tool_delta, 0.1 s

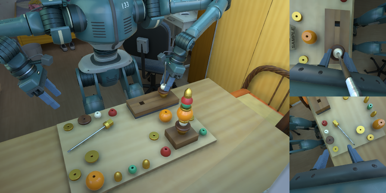R -304 432 536, 41 91 11, 26 0 -97, 60. L 89 516 735, -33 94 -9, -27 0 96, 39. Base. Camera 1404, 0 62 79, 100 0 0

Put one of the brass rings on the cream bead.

L497500483500500500500
